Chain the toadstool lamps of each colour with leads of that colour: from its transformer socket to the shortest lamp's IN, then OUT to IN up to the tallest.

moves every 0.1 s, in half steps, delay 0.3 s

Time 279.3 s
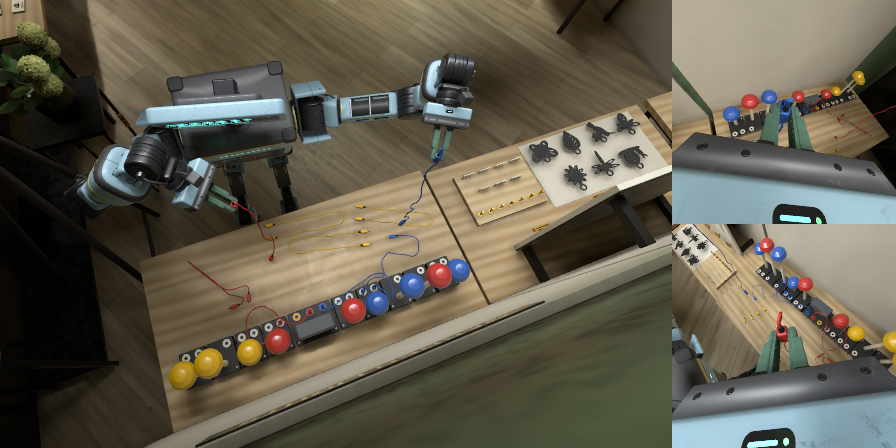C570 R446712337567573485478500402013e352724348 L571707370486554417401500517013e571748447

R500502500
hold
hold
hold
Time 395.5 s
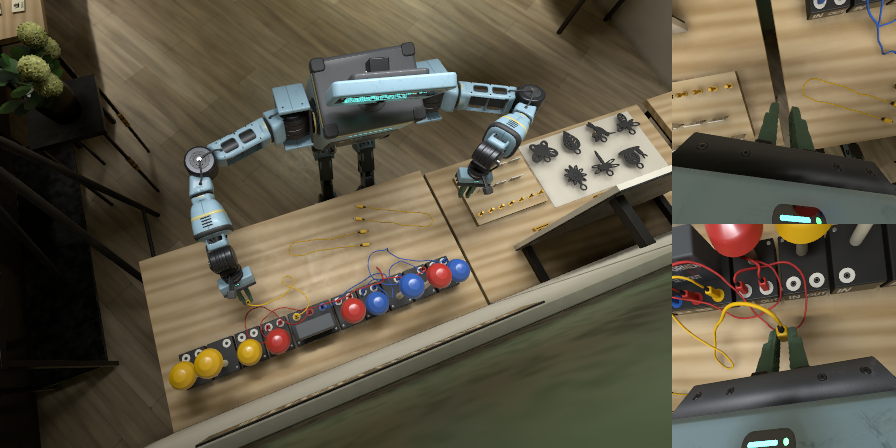C570 R437829294525583451410500456013e403765394 L628806393499598482400500503016e676760463

R518524459489504495500
R512512474
R507510489
R503504495
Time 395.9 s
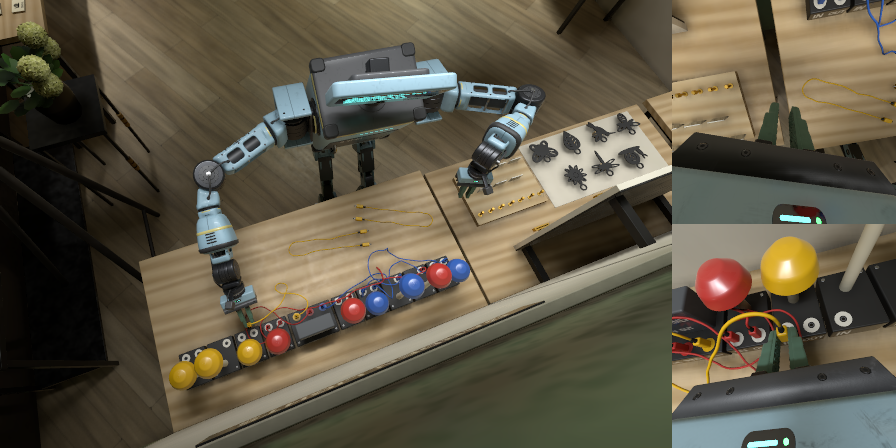C570 R440835277528566430407500463013e409770386 L628806393499598482400500503016e676760463

hold
R502502500
hold
hold
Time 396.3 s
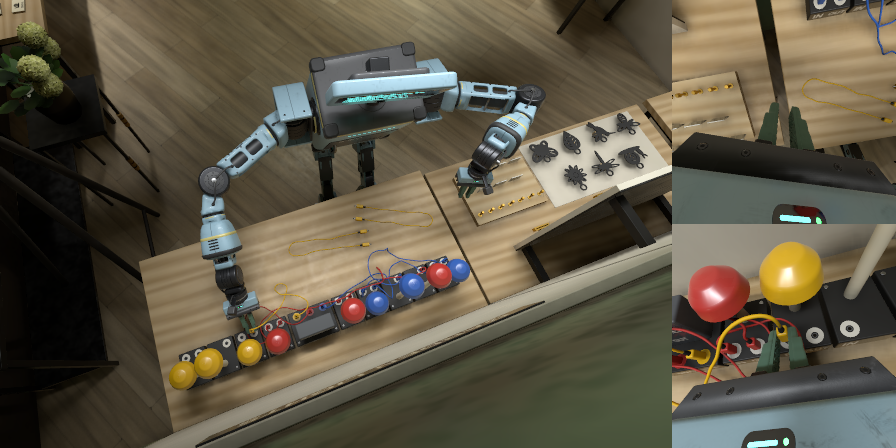C570 R442836273529564429407500463013e412772383 L628806393499598482400500503016e676760463

hold
R500500502492500498500
R500500502485500494500
R497502503483498494500
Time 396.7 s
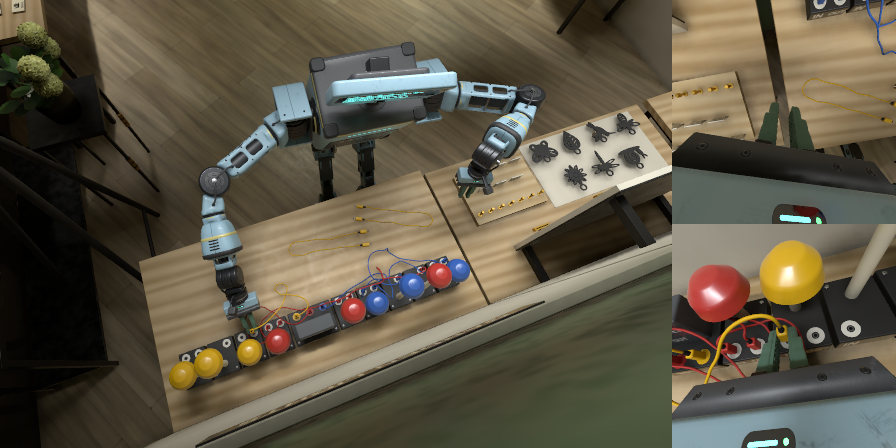C570 R442836273529564429407500463013e412772383 L628806393499598482400500503016e676760463

R498502501483498494500
R500500502483500494500
R500500502483500494500
R500500502483500494500
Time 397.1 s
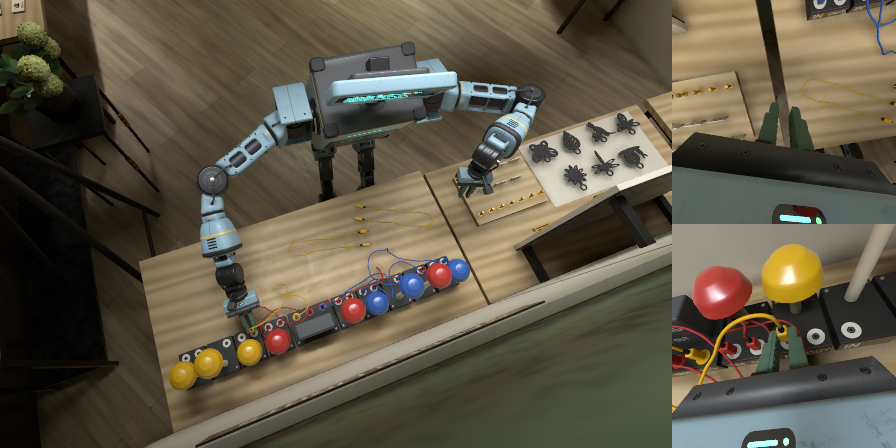C570 R442837273531556423407500462013e410775385 L628806393499598482400500503016e676760463

R493502504485500494500
R491508510
R496512509
R502508499
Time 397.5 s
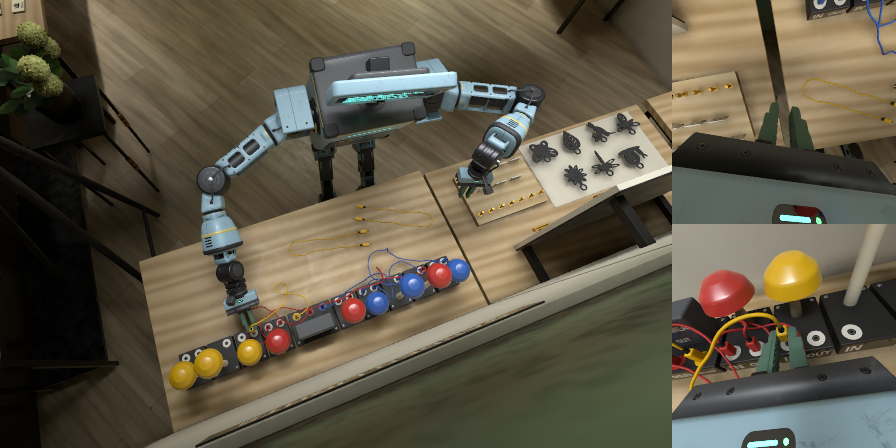C570 R442837274534544417407500462013e408783390 L628806393499598482400500503016e676760463

R507508489
R507504479
R510500476
R510498478
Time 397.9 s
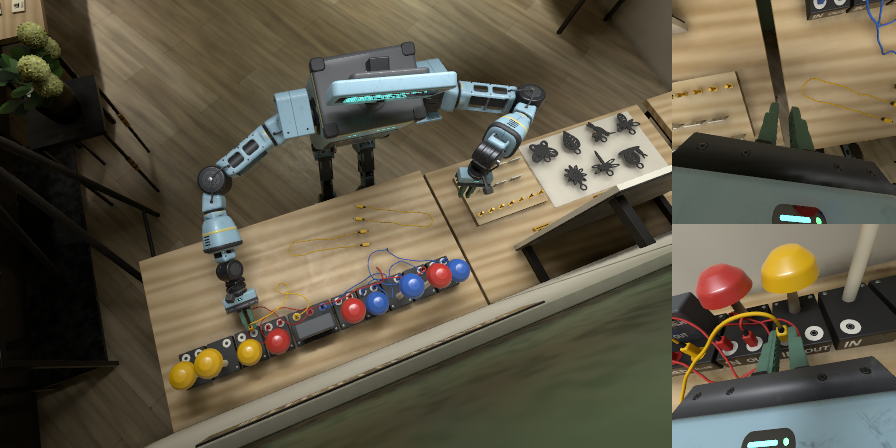C570 R441839275534542416407500462013e408788392 L628806393499598482400500503016e676760463

R506500485
R500502500
R495500511
R495498511
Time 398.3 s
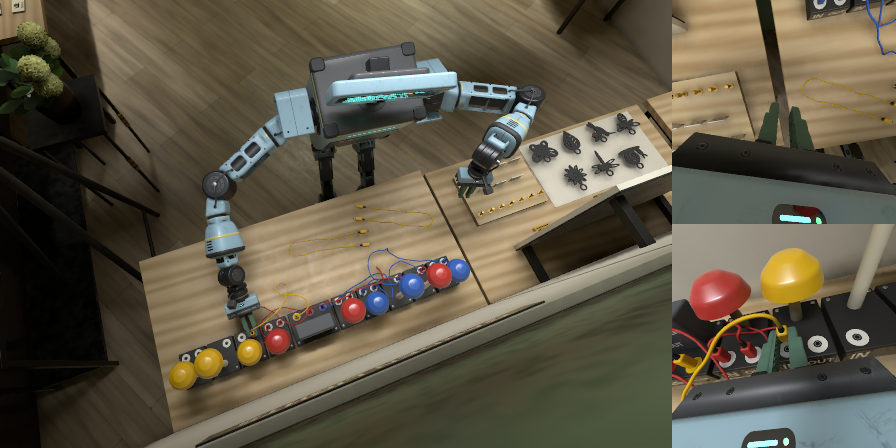C570 R443840270534542416407500462013e411790389 L628806393499598482400500503016e676760463

R498500508
R499506504
R498512500
R500518500
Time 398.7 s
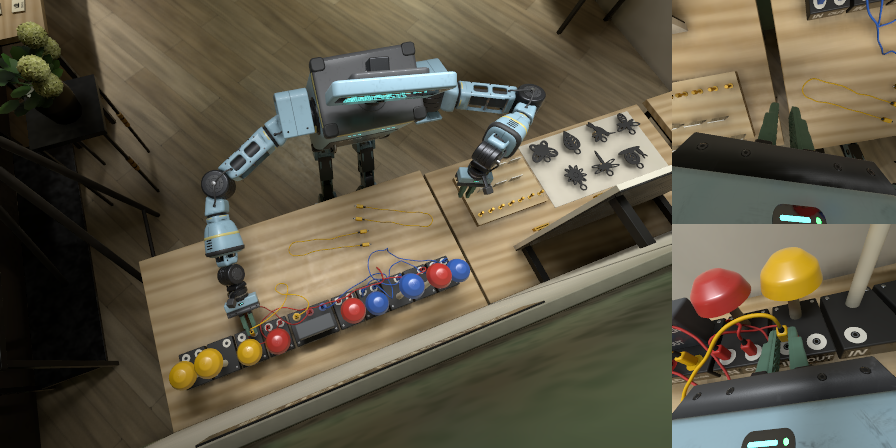C570 R442840272534542416407500462013e410789389 L628806393499598482400500503016e676760463

R500518502502500500500
R499520504
hold
hold
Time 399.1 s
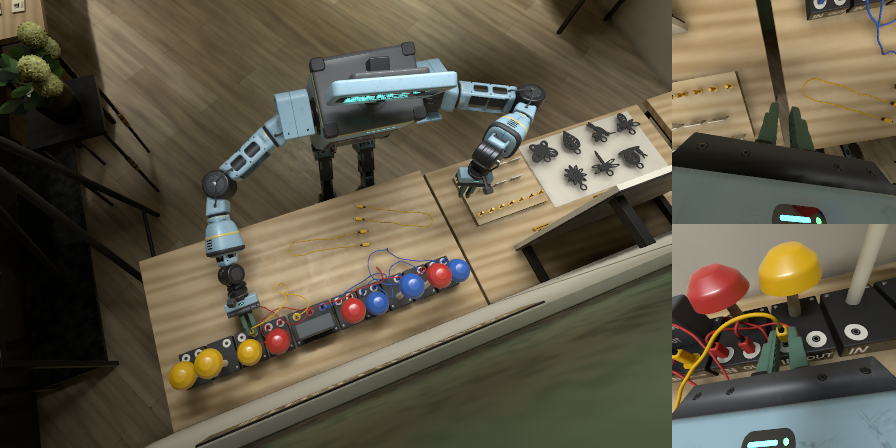C570 R442841272534541415407500462013e411791390 L628806393499598482400500503016e676760463

R499528504
R499534504507500504500
R499536504
hold
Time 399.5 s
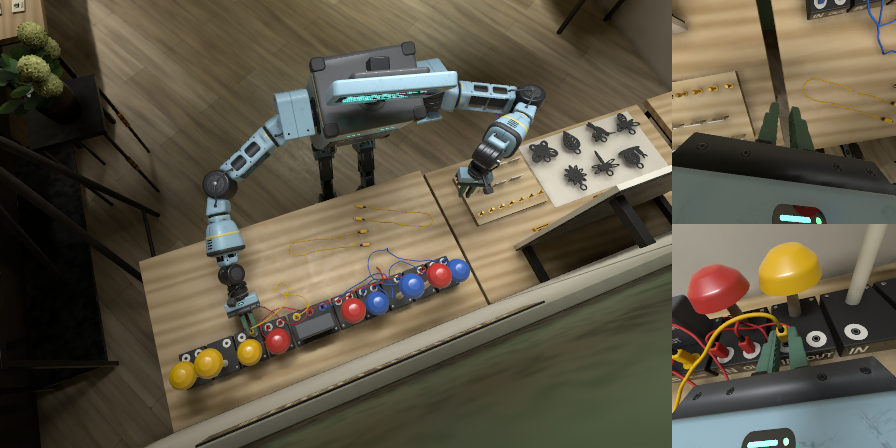C570 R442841272534540415407500463013e411792390 L628806393499598482400500503016e676760463

hold
R500516502508498502500
R500498500506498501500
R500490500
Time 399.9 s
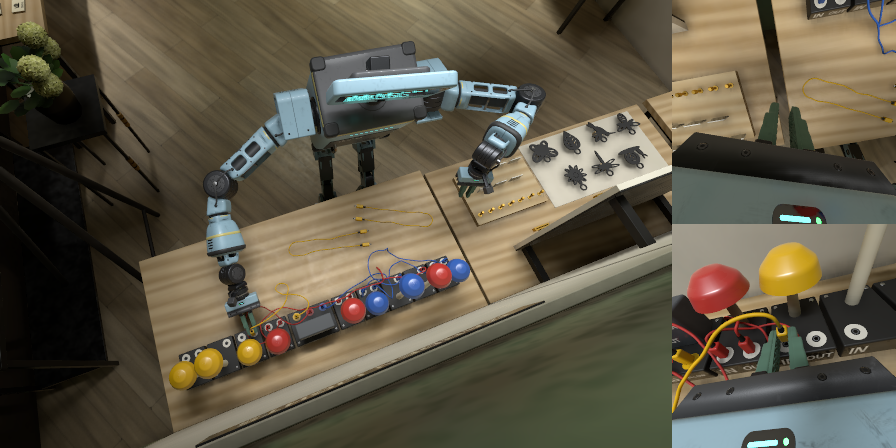C570 R442841272534540415407499463013e411793390 L628806393499598482400500503016e676760463

R500486500
R500490498
R503496495
R503502495
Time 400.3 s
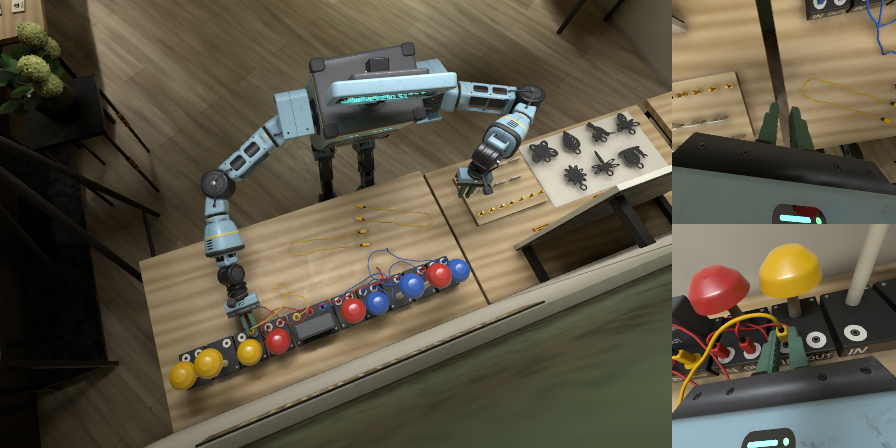C570 R442840272534542416407500462013e410790390 L628806393499598482400500503016e676760463

R500506498
R500508500
R500510500
R500516502
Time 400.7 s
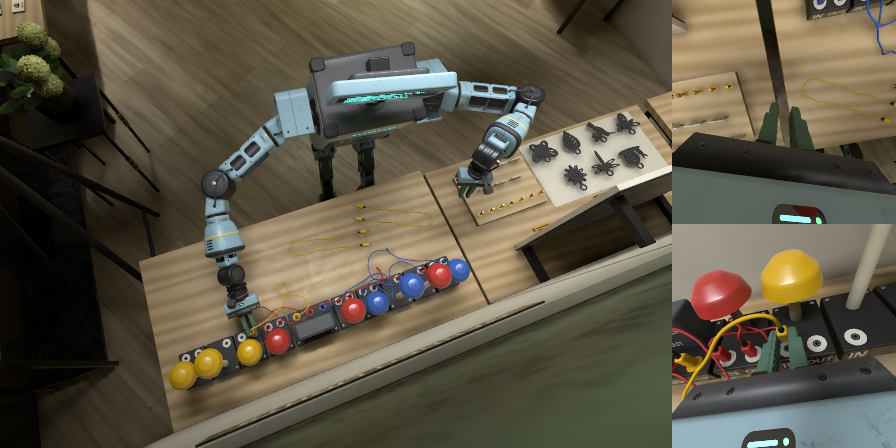C570 R442839271534542416407500462013e411789389 L628806393499598482400500503016e676760463

R500522502502500500500
R500520502e503500497
hold
hold
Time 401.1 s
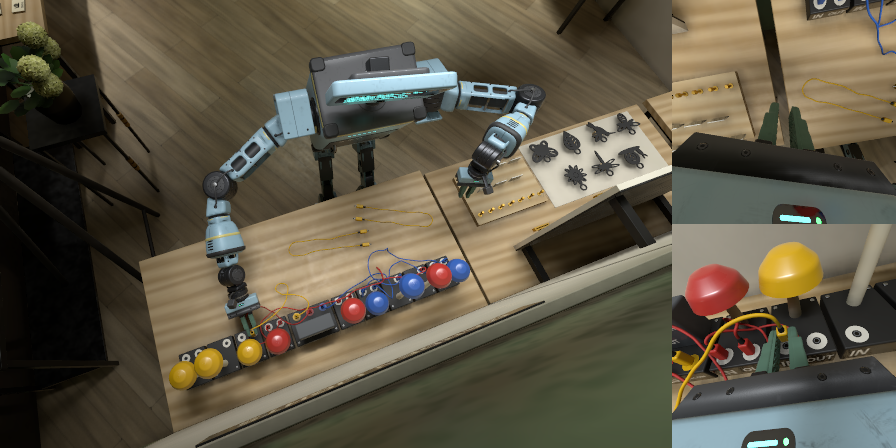C570 R442841271534541416407500462013e411791389 L628806393499598482400500503016e676760463

hold
R500528502506500501500
R499534504 L499500498
R499536504508500502500
hold
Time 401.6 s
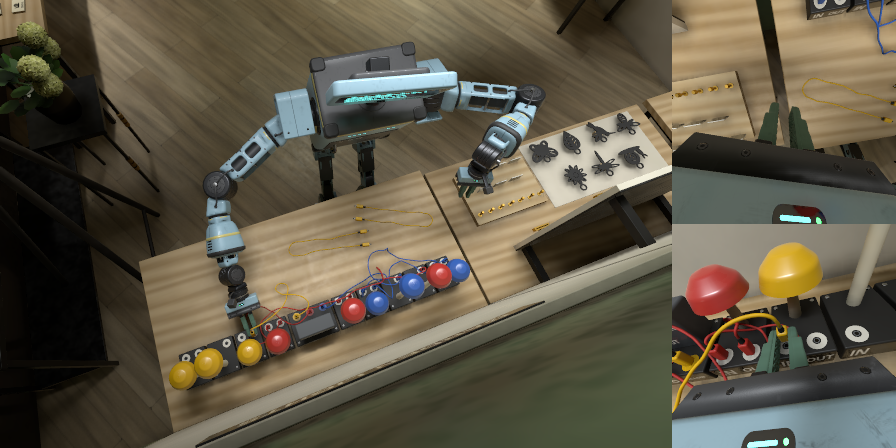C570 R442841271534541415407500463013e411791389 L628806393499598482400500503016e676760463

hold
R500516502508498502500
R500498500506498501500
R502490500
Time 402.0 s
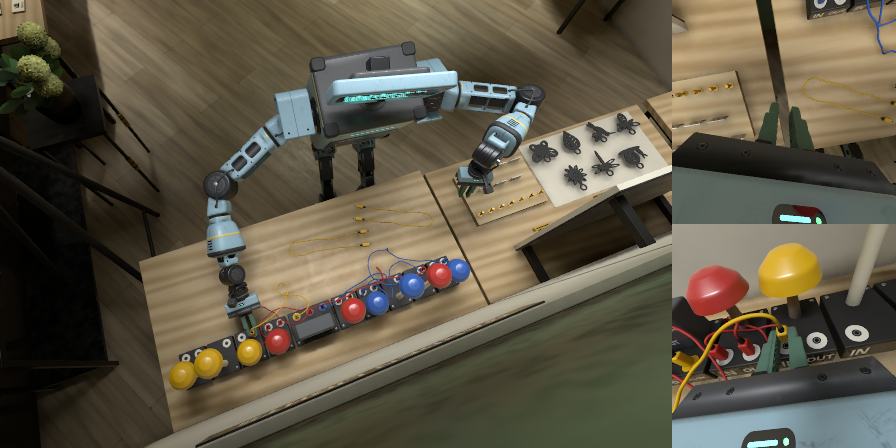C570 R442841271534540415407500463013e412792389 L628806393499598482400500503016e676760463

R500486500500500500500
R496488507
R495498513
hold
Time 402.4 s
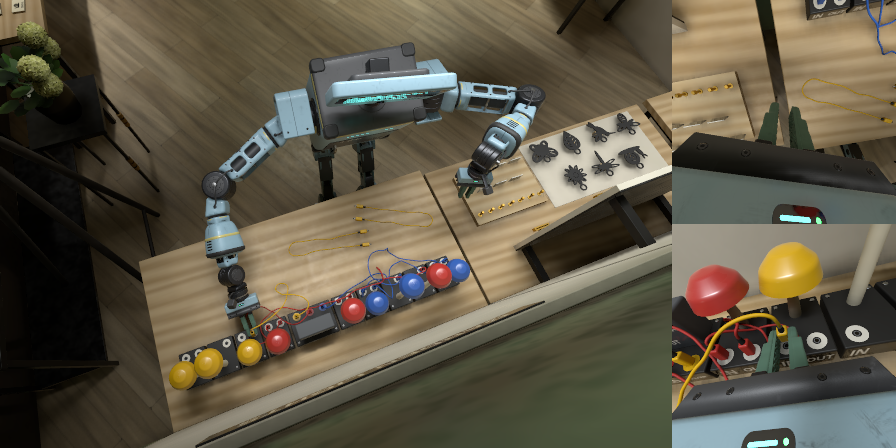C570 R442840271534542416407500462013e411789389 L628806392499598482400500503016e676760463

R500504502
R500508500
R500512500
R500516502502500500500
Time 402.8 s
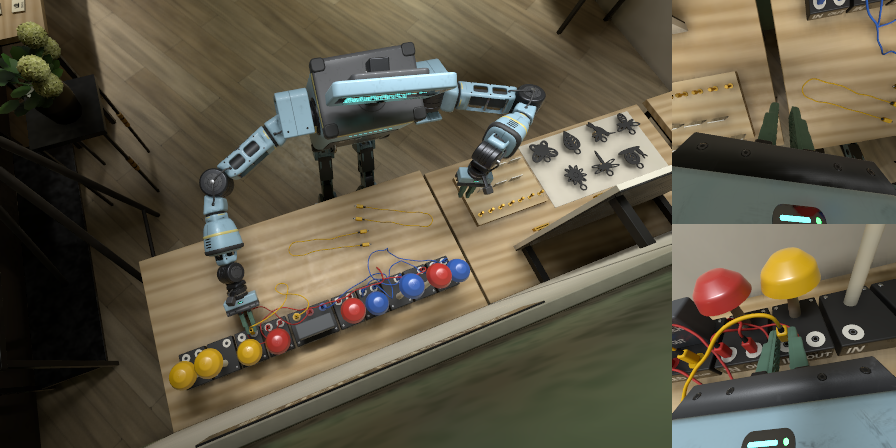C570 R442839273534542416407500463013e409788390 L628806393499598482400500503016e676760463

R501520502
R500518502
R500518500504500501500
hold
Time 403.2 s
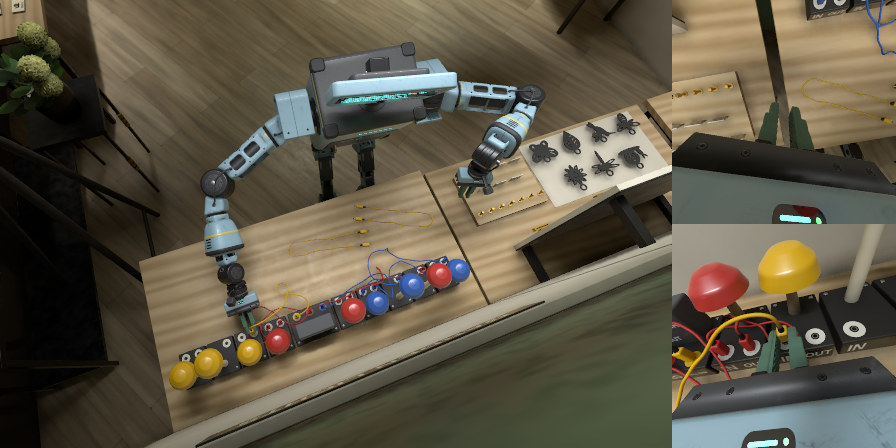C570 R441841273534542416407500463013e410790390 L628806393499598482400500503016e676760463

hold
R503524497496500499500
R503534497490500498500
R500544498
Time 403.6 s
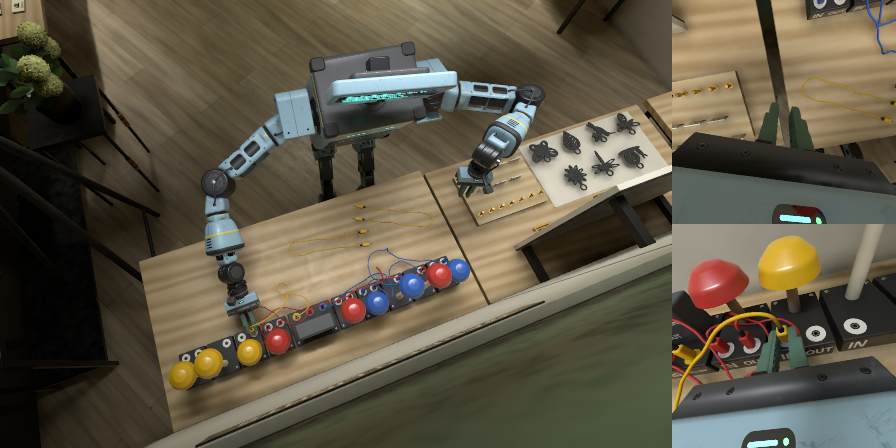C570 R442842273534542416407500463013e410791391 L628806393499598482400500503016e676760463

R500552498
hold
R501552496
hold
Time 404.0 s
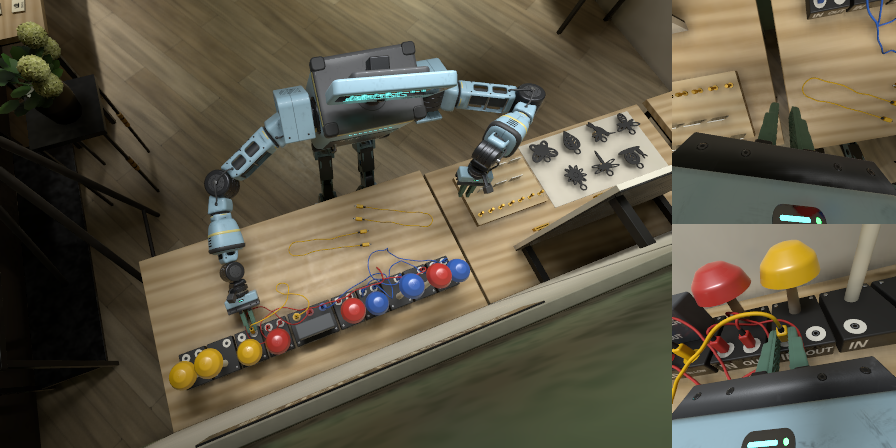C570 R441842274535535413407500463013e411799394 L628805393499598482400500503016e676760463

hold
hold
R500534498
R500518500503498503500
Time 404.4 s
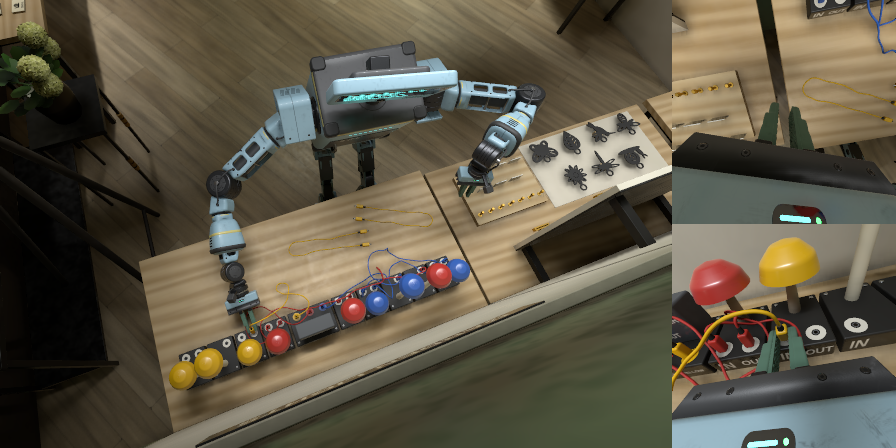C570 R441843274535534413407500463013e412800394 L628806394499598482400500503016e676760463

R500506500
R500494502501500502500
R500488502500500500500
R500484502
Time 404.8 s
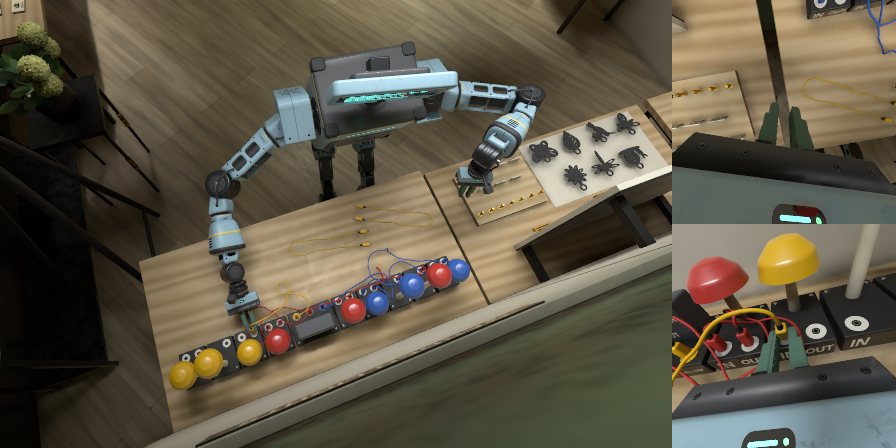C570 R441844274535536413407501463013e411799393 L628806393499598482400500503016e676760463

R500478502
R500472502
R500476502
R500490500
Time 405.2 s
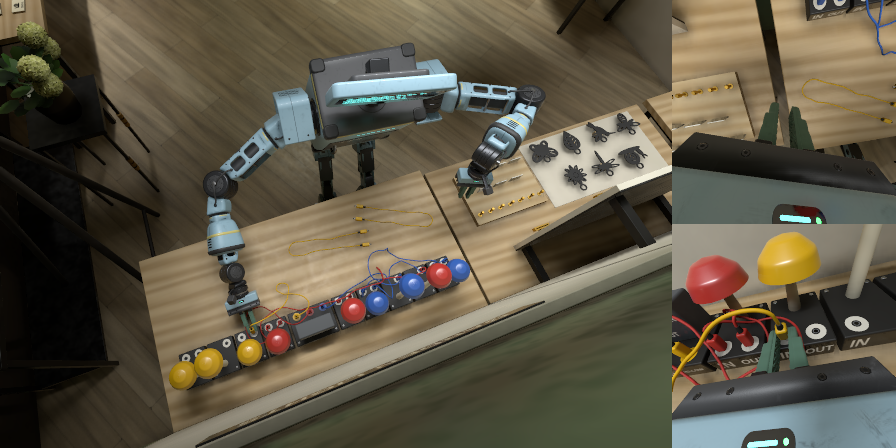C570 R441843273535538414407500463013e410796393 L628806392499598482400500503016e676760463

R500494498
hold
R502498500
hold
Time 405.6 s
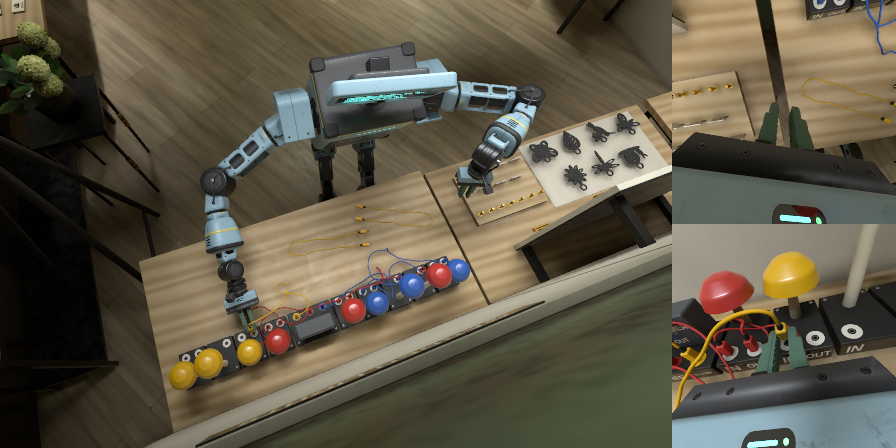C570 R441839274535536413407500463013e409793394 L628806393499598482400500503016e676760463

hold
hold
hold
R496498507
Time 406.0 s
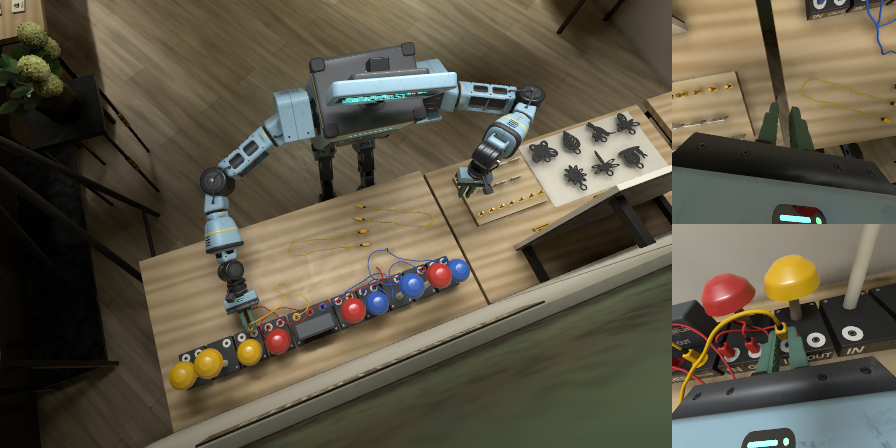C570 R441838274535536414407500463013e408793393 L628806393499598482400500503016e676760463

R495494513502500500500
R498492516505498503500
R496492517511498505500
R491496520513500505500
R491496520513500505500
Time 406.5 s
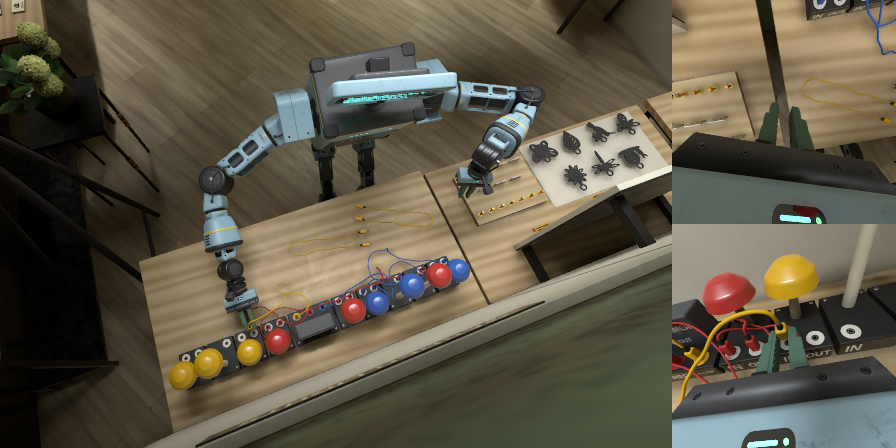C570 R441837275535537414407500463013e407791394 L628806393499598482400500503016e676760463

R490498522514500503500
R490500522516500504500
R490502522517500506500e499446494
R491498520519500507500e499456498
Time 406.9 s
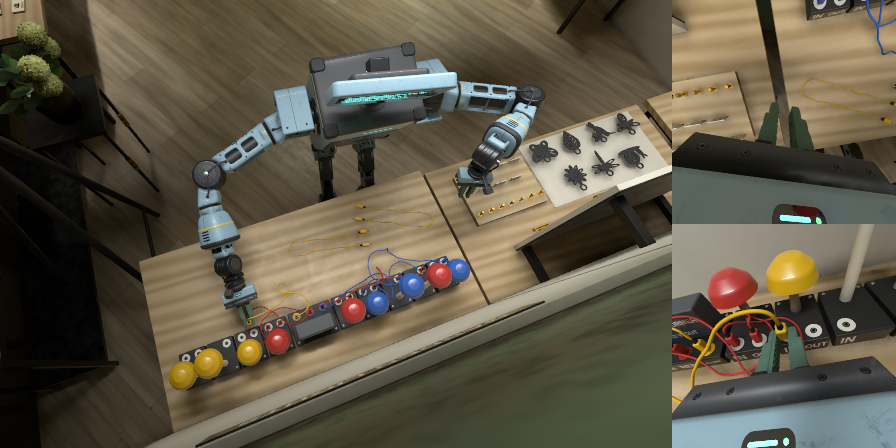C570 R440835279534545417408499462013e404780394 L628806393499598482400500503016e676760463

R491498520519500507500
R490502522519502509500
R489496528522500510500
R480498542536500513500
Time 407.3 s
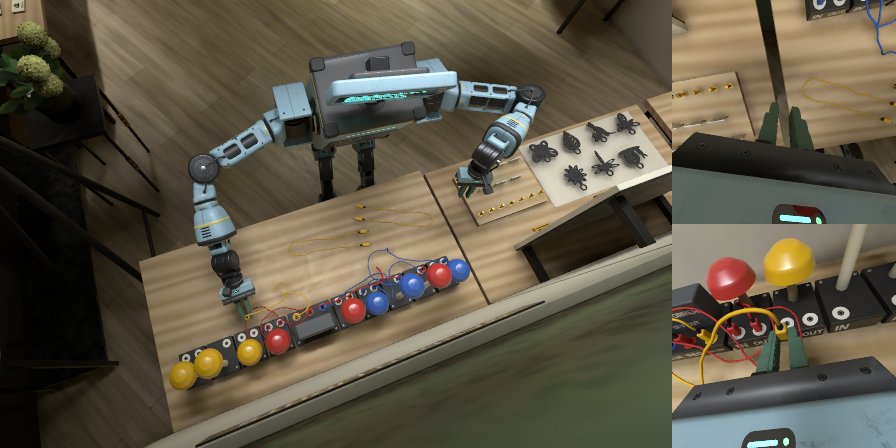C570 R438834283532556423408500462013e403770394 L628806393499598482400500503016e676760463

R475502554545500517500e496496509
R474504556547500519500e497498503
R472510555547500519500e506492491
R473512553547500518500
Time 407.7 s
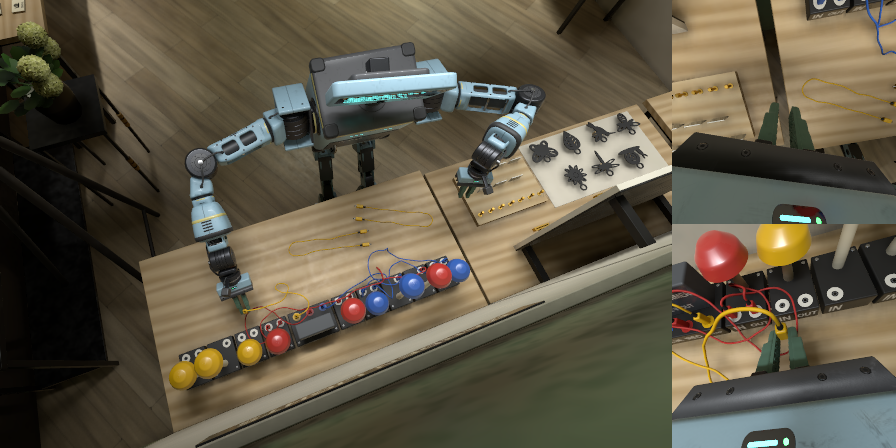C570 R434834291526572436407500462013e402766396 L628806393499598482400500503016e676760463

R475512552547498518500
R474518556549498518500
R475518554547500518500
R475522552547500519500
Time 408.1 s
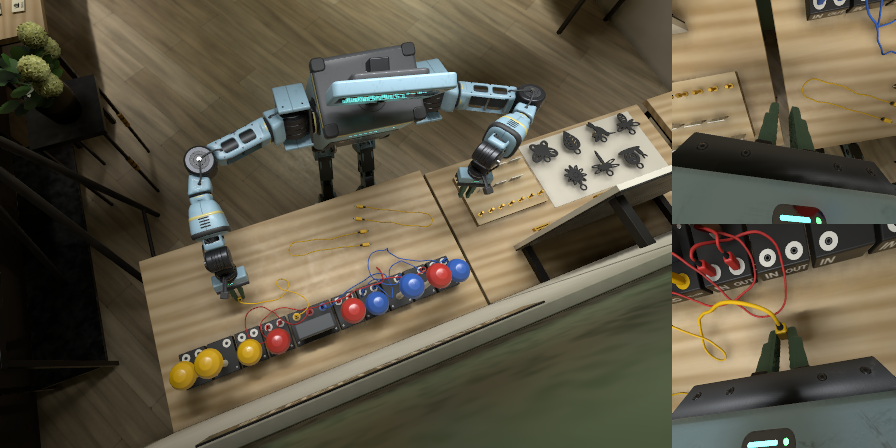C570 R428835302514593465407500463013e402764395 L628805393499598482400500503016e676760463

R476528548547500519500
R478536542547500518500
R484540531542500514500
R492538515530500511500
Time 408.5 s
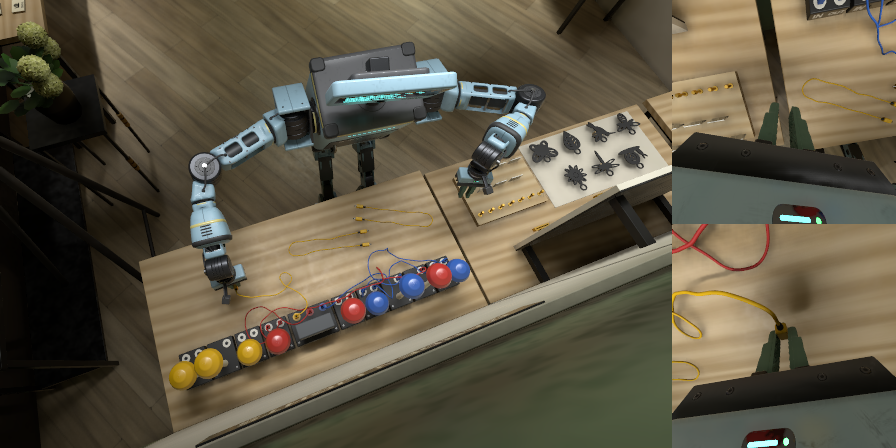C570 R422839314500600500407500463013e408763388 L628806393499598482400500503016e676760463

R497532505520500509500
R500522502
R500514500
hold
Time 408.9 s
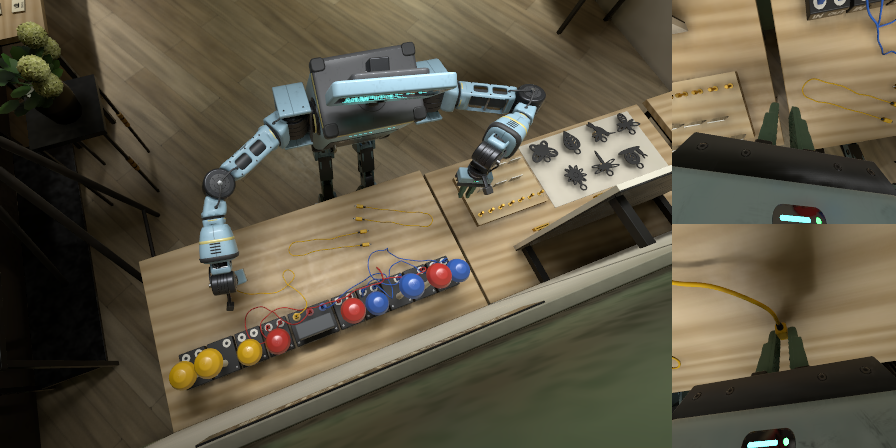C570 R418847321489595530407501463013e418767377 L628806393499598482400500503016e676760463

R500502500500500500517
hold
hold
hold
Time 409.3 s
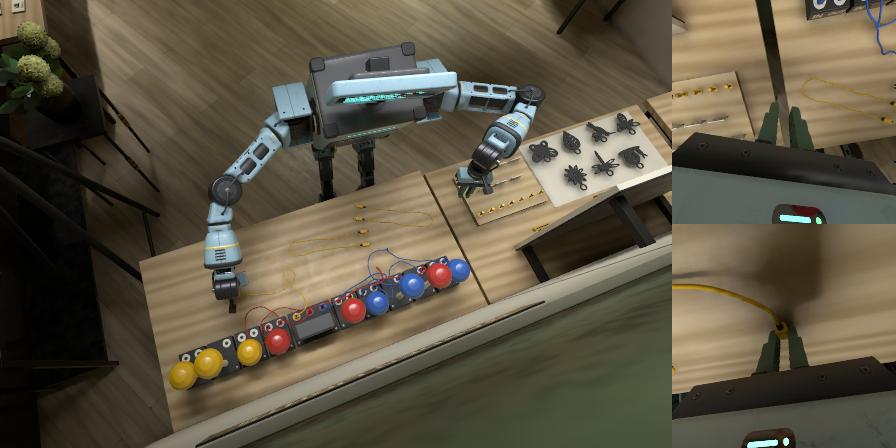C570 R418851321487593534407500463013e422770375 L628806393499598482400500503016e676760463

R506484485
R517458457
R522450444
R519468453
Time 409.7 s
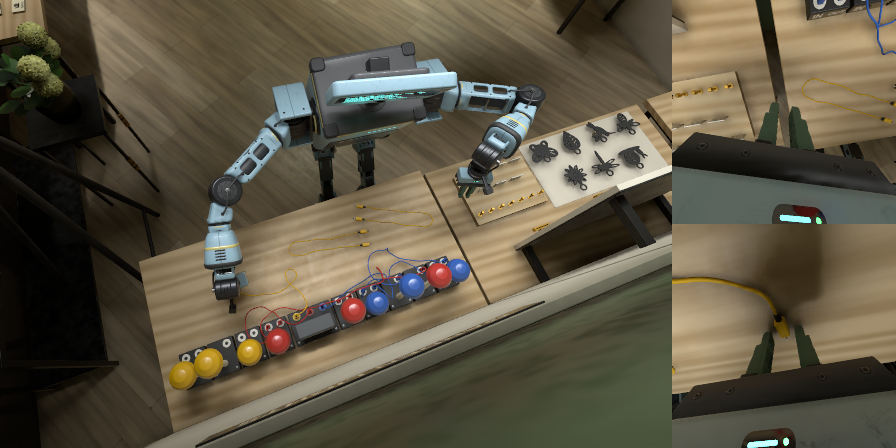C570 R418851321487593534407500463030e422770375 L628806393499598482400500503016e676760463

R510488474
R503496488
hold
hold
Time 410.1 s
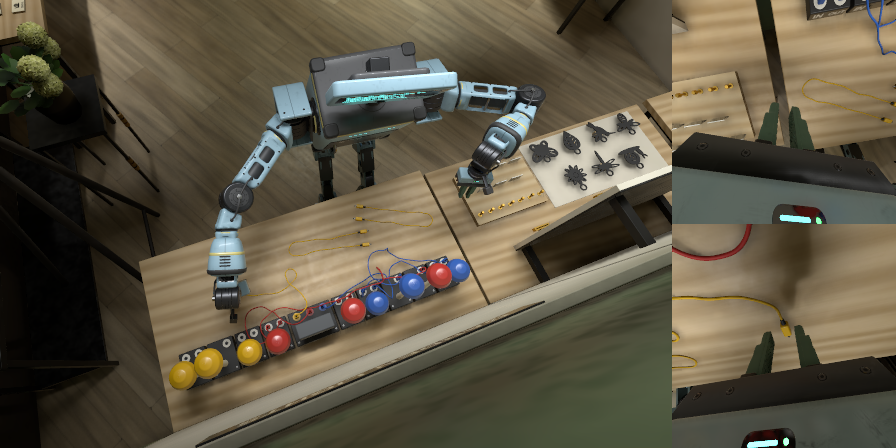C570 R422843312487593534407501463030e432770368 L628806393499598482400500503016e676760463

hold
R501484513511482507506
R502474525522464511500
R502498517523460514500
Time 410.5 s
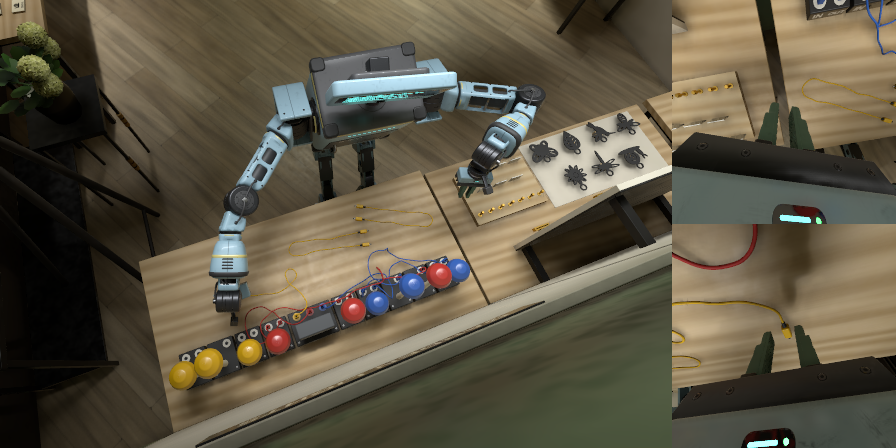C570 R423842310487593534407501463030e435771366 L628806393499598482400500503016e676760463

R501530506520464513500
R500528502513480507500
R500510500
R500500500500498500500
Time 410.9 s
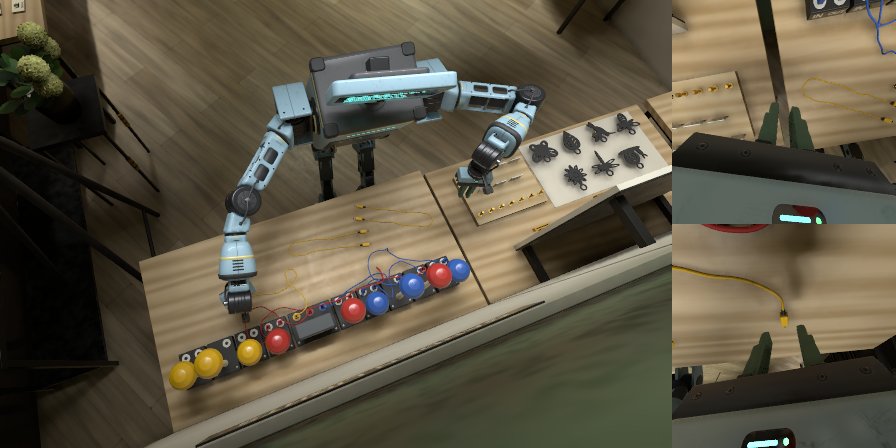C570 R423841314470586541419500442036e437770366 L628806393499598482400500503016e676760463

hold
hold
hold
R494506507500502500496
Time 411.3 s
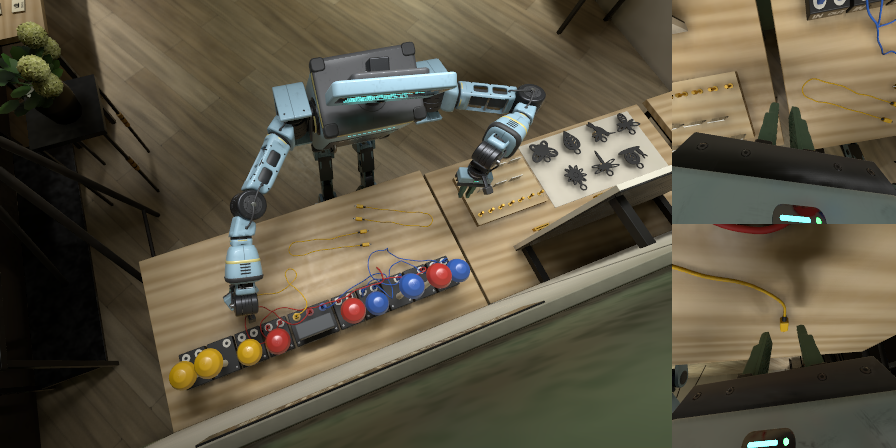C570 R423843314466584542423501436036e440773364 L628806393499598482400500503016e676760463

R491512512
R491516512498502501500
R491518510e486496505
R490522514500500500500
R490526516
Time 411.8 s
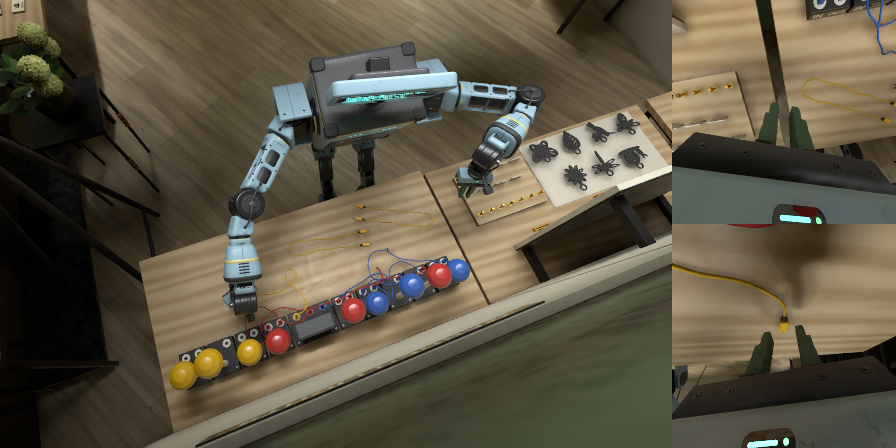C570 R422845315466584543422501437032e438773365 L628806393499598482400500503016e676760463

R489524512
R492518506
R497512503e495514503
R500508500
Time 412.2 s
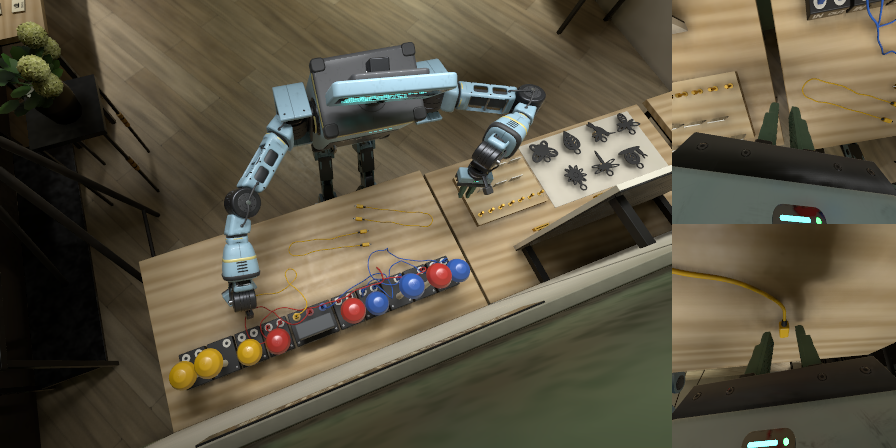C570 R420849318466584542422500437032e435773366 L628806393499598482400500503016e676760463

R500506500
hold
hold
R500502500
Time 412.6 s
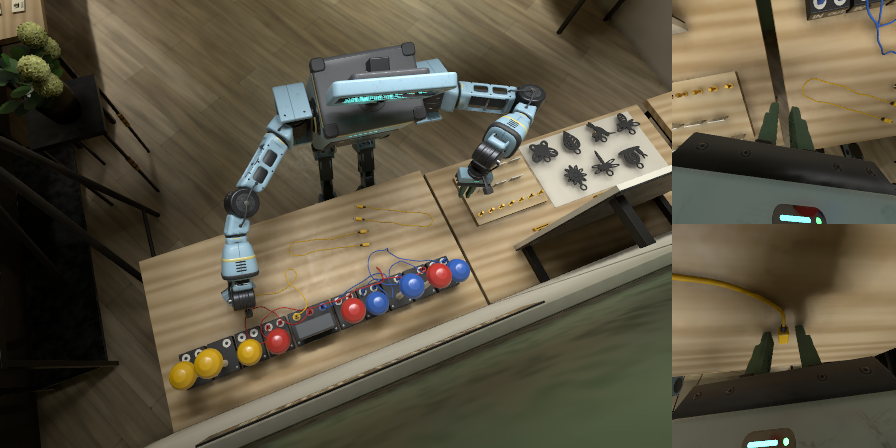C570 R419852319466584542422500437032e434776367 L628806393499598482400500503016e676760463

R500500500500500500468
hold
hold
hold
R500498500
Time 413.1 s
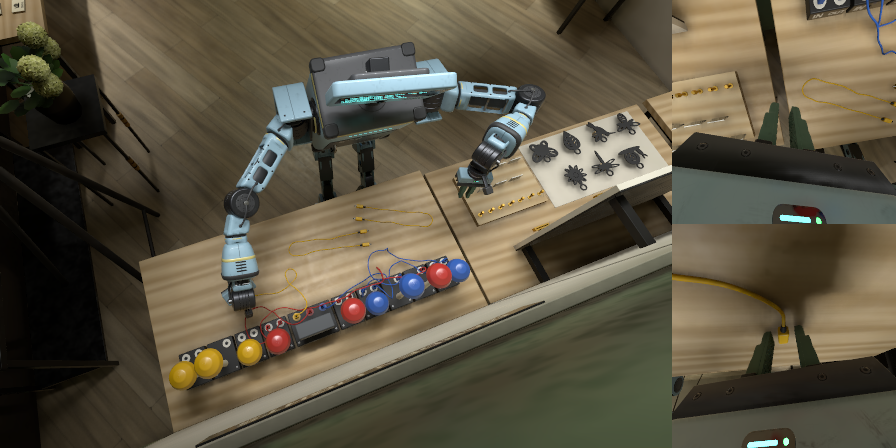C570 R419852319466584542422500437023e434776367 L628806393499598482400500503016e676760463

R500490500
R500480500497500497500
R502464499486504488500
R503452495474506479500
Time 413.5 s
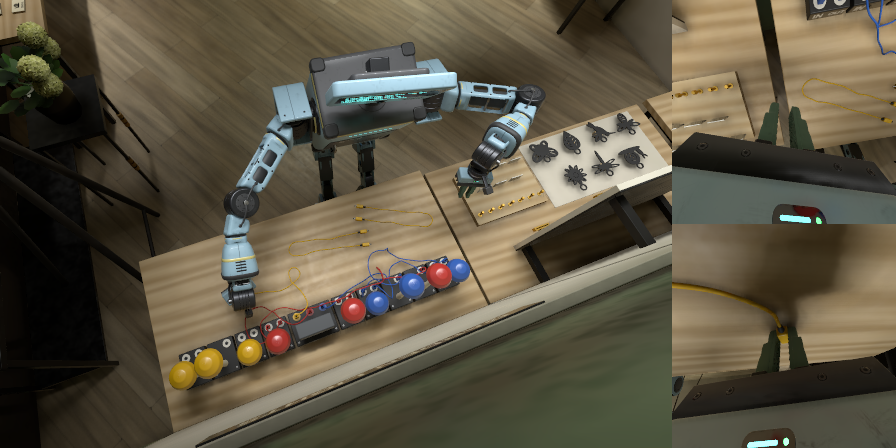C570 R419852319466584542422500437013e434776367 L628806393499598482400500503016e676760463

R508444485465508473500
R514446475460510470500
R523456462456510469500
R528466451456510471500e457490543
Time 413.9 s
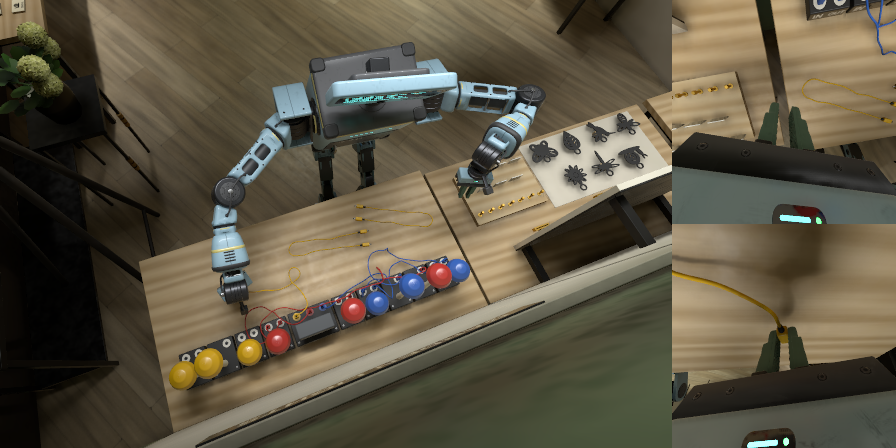C570 R419843318476592531420500440013e425769372 L628806393499598482400500503016e676760463

R530474445456510471500e466496537
R528480445456510471500e472500532
R529484441453512472500
R528490443453510474500
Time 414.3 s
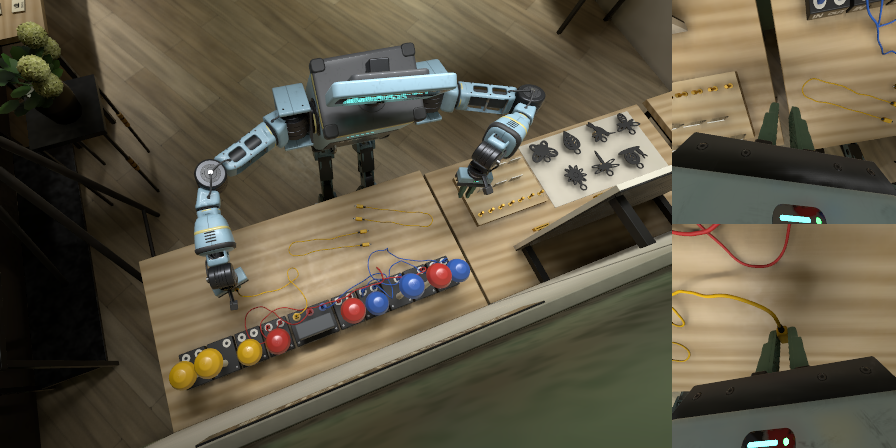C570 R425834309500600500416499446013e412764383 L628806393499598482400500503016e676760463

R528496443453510474500
R529498441452510476500
R527504439452510476500
R527508441452510478500
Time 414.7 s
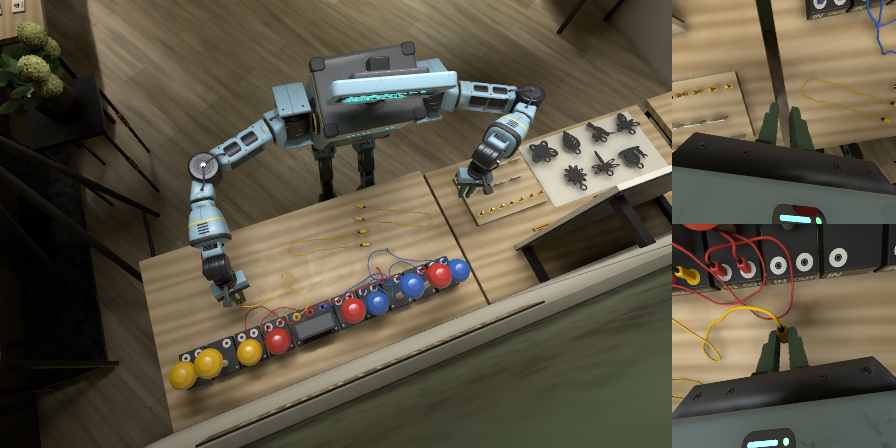C570 R431831296519592465412500453013e406765390 L628806393499598482400500503016e676760463

R524516442455510481500
R524520444461506484500
R518522453474504490500
R513520464487504495500
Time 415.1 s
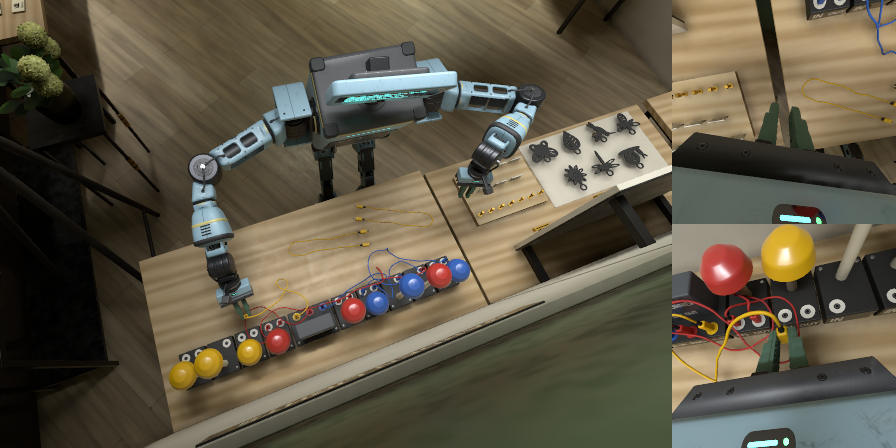C570 R437832283529569434408500460013e404770392 L628806393499598482400500503016e676760463

R510516476
R506510485
R502506492
hold
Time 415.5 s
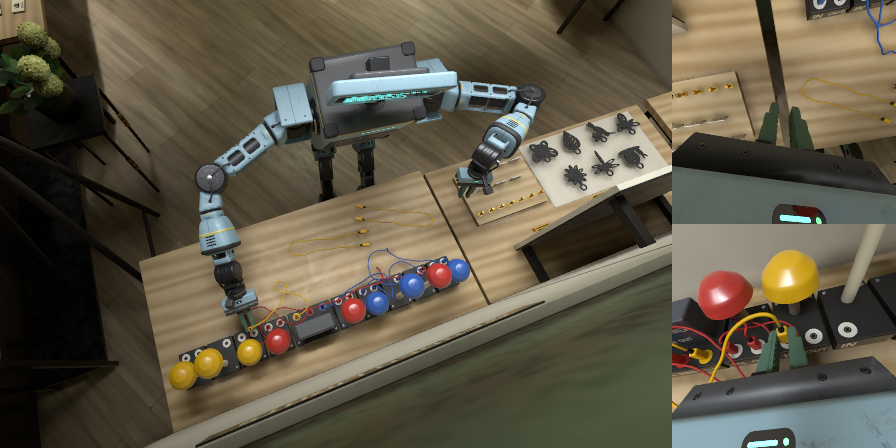C570 R441835274532554422407501463013e409776388 L628806393499598482400500503016e676760463

hold
R500500500
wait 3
R498504508
R494508515500500502500
R492510517
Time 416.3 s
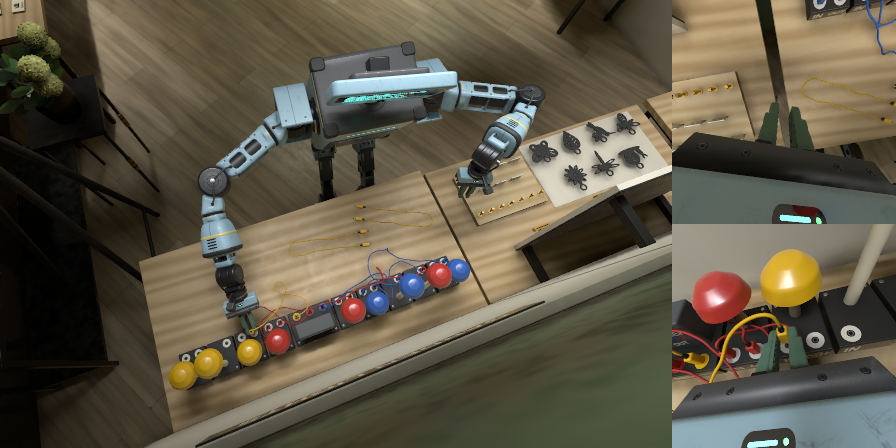C570 R442836272531555422407501463013e411778386 L628806393499598482400500503016e676760463

R497510514
R499510504
R502508492
R507506481
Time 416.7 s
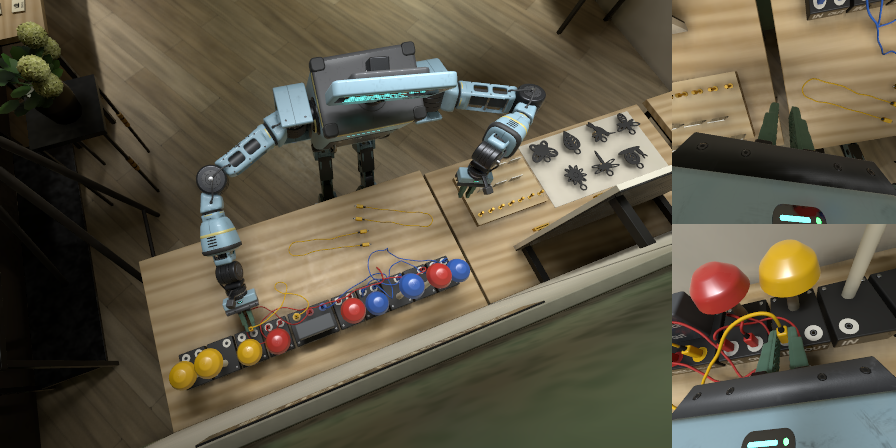C570 R441838275531555422407500463013e409777387 L628806393499598482400500503016e676760463

R510502476
R510500478
R507500481e514504485
R505498489e506500493
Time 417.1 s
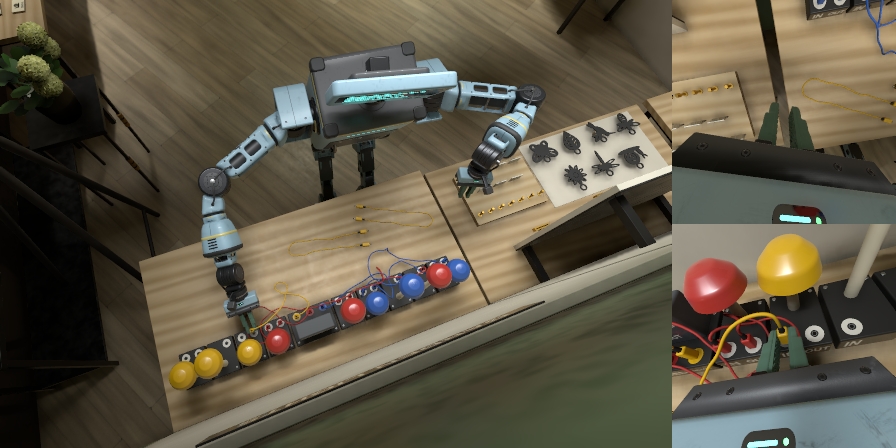C570 R442840273531555422407500463013e410779386 L628806393499598482400500503016e676760463

R500498498496500499500e495498503
R500498502e494496507
R499498504
R499502504
